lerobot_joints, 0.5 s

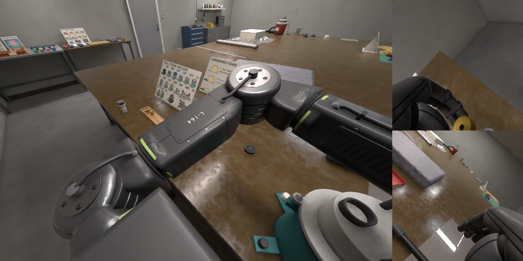R joints 142 69 -115 97 97 -62 17, 547 -347 422, 25 6 -97, 95 20 26, 81, tips 13 -10 103, 18 89 104, 3 90 105, -11 90 102, -24 88 86. L joints 107 -5 -90 96 104 -49 3, 306 -236 249, 0 0 -100, 16 99 0, 18, tips 14 -23 104, 19 -54 105, 6 -53 105, -9 -36 47, -18 -35 43. Torso joints 751. Base. Head 45 43. Camera 113 54 567, 52 51 -68, 70 -71 0
{"right_j1.pos": 142.3, "right_j2.pos": 68.8, "right_j3.pos": -114.9, "right_j4.pos": 96.9, "right_j5.pos": 96.6, "right_j6.pos": -61.7, "right_j7.pos": 17.1, "right_grip.pos": 100, "right_thumb_x.pos": 12.6, "right_thumb_y.pos": -10.3, "right_thumb_z.pos": 103.3, "right_index_x.pos": 17.7, "right_index_y.pos": 89.0, "right_index_z.pos": 104.3, "right_middle_x.pos": 3.3, "right_middle_y.pos": 89.5, "right_middle_z.pos": 105.2, "right_ring_x.pos": -10.5, "right_ring_y.pos": 89.9, "right_ring_z.pos": 102.2, "right_little_x.pos": -23.7, "right_little_y.pos": 87.9, "right_little_z.pos": 85.7, "left_j1.pos": 106.6, "left_j2.pos": -5.5, "left_j3.pos": -90.3, "left_j4.pos": 96.3, "left_j5.pos": 104.5, "left_j6.pos": -49.3, "left_j7.pos": 2.6, "left_grip.pos": 22, "left_thumb_x.pos": 13.9, "left_thumb_y.pos": -23.3, "left_thumb_z.pos": 104.0, "left_index_x.pos": 19.3, "left_index_y.pos": -53.7, "left_index_z.pos": 105.1, "left_middle_x.pos": 6.2, "left_middle_y.pos": -53.2, "left_middle_z.pos": 104.9, "left_ring_x.pos": -8.9, "left_ring_y.pos": -36.0, "left_ring_z.pos": 47.3, "left_little_x.pos": -18.4, "left_little_y.pos": -35.0, "left_little_z.pos": 42.6, "t1.pos": 751.4, "forward.pos": 0.0, "left.pos": 0.0, "turn_left.pos": 0.0, "pan.pos": 44.5, "tilt.pos": 43.0}

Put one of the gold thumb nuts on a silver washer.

{"right_j1.pos": 142.2, "right_j2.pos": 68.8, "right_j3.pos": -114.9, "right_j4.pos": 96.9, "right_j5.pos": 96.6, "right_j6.pos": -61.7, "right_j7.pos": 17.0, "right_grip.pos": 100, "right_thumb_x.pos": 12.5, "right_thumb_y.pos": -10.3, "right_thumb_z.pos": 103.3, "right_index_x.pos": 17.8, "right_index_y.pos": 89.0, "right_index_z.pos": 104.3, "right_middle_x.pos": 3.3, "right_middle_y.pos": 89.5, "right_middle_z.pos": 105.3, "right_ring_x.pos": -10.6, "right_ring_y.pos": 89.9, "right_ring_z.pos": 102.2, "right_little_x.pos": -23.7, "right_little_y.pos": 87.8, "right_little_z.pos": 85.8, "left_j1.pos": 106.0, "left_j2.pos": -5.7, "left_j3.pos": -91.2, "left_j4.pos": 96.8, "left_j5.pos": 103.3, "left_j6.pos": -48.2, "left_j7.pos": 3.2, "left_grip.pos": 3, "left_thumb_x.pos": 15.4, "left_thumb_y.pos": -48.4, "left_thumb_z.pos": 94.0, "left_index_x.pos": 17.8, "left_index_y.pos": -39.9, "left_index_z.pos": 100.1, "left_middle_x.pos": 5.2, "left_middle_y.pos": -40.9, "left_middle_z.pos": 99.7, "left_ring_x.pos": -9.1, "left_ring_y.pos": -36.2, "left_ring_z.pos": 47.2, "left_little_x.pos": -18.1, "left_little_y.pos": -35.0, "left_little_z.pos": 42.5, "t1.pos": 751.5, "forward.pos": -0.1, "left.pos": 0.0, "turn_left.pos": 0.0, "pan.pos": 44.5, "tilt.pos": 43.0}
